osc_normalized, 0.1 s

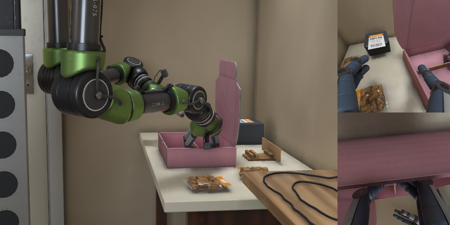R 444 31 34, 10 64 -76, -98 21 5, 9, tips 0 -14 145, 12 12 146, -12 12 146. L 494 269 128, 78 -38 -50, -51 -85 -15, 107, tips 0 63 146, 12 -61 147, -12 -61 147. Base. Camera -194 -1339 366, 36 92 -14, 93 -37 1

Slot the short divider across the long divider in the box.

[0.000, 0.000, 0.000, 0.000, 0.000, 0.000, 0.79, 0.000, 0.000, 0.000, 0.000, 0.000, 0.000, 0.000, 0.000, 0.000, 0.000, 0.000, 0.000, 0.000, 0.000, 0.000, -0.71, 0.000, 0.000, 0.000, 0.000, 0.000, 0.000, 0.000, 0.000, 0.000, 0.000, 0.000, 0.000]
